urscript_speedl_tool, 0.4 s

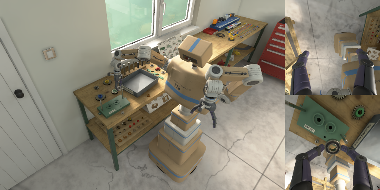R -194 957 1175, 0 100 0, 29 0 96, 41, tips 0 -29 146, 0 29 146. L 352 784 686, 0 100 0, -69 0 72, 126, tips 0 75 146, 0 -74 147. Base. Camera 1151, 0 66 75, 100 0 0

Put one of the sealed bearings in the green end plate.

speedl(in_tool([0.000, 0.000, 0.000, 0.00, 0.00, 0.00]), a=5) # right
rq_move(201) # right
set_thumb([0.000, 0.000, 0.000]) # right
set_index([0.000, 0.000, 0.000]) # right
speedl(in_tool([-0.001, -0.001, 0.000, 0.00, 0.00, 0.00]), a=5) # left
rq_move(0) # left
set_thumb([0.000, 0.000, 0.000]) # left
set_index([0.000, 0.000, 0.000]) # left
set_base([0.072, -0.018, 0.001])
